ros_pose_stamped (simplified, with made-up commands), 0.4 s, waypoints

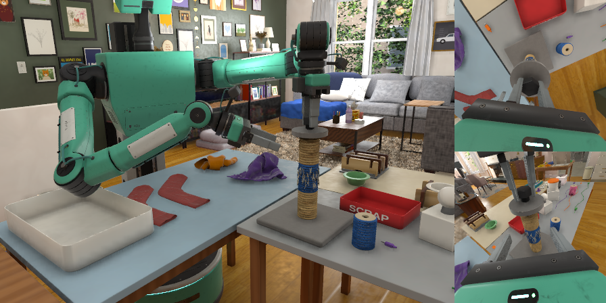R 666 139 878, 49 79 -38, 85 -53 0, 84. L 716 219 931, 0 0 -100, 95 -30 0, 30. Base. Camera 1381 -404 1098, -84 47 -26, 50 87 -3
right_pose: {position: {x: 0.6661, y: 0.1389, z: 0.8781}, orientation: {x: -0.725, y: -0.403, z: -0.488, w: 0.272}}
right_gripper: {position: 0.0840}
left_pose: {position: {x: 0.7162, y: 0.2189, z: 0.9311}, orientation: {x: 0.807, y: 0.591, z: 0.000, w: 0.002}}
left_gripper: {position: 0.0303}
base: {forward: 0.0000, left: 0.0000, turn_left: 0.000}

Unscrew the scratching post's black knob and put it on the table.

right_pose: {position: {x: 0.6661, y: 0.1387, z: 0.8782}, orientation: {x: -0.725, y: -0.403, z: -0.488, w: 0.272}}
left_pose: {position: {x: 0.7165, y: 0.2193, z: 0.9349}, orientation: {x: 0.480, y: 0.877, z: 0.002, w: -0.003}}
left_gripper: {position: 0.0014}
